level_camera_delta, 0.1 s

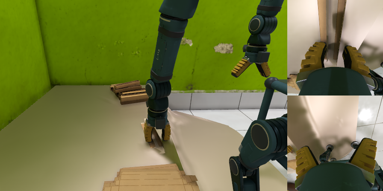R 434 190 703, 0 100 0, 100 0 7, 87. L 56 392 563, 2 100 1, 99 -3 14, 40. Camera 410, 1 37 93, 100 -2 0

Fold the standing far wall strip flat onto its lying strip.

R500500500 L500497500500500500499
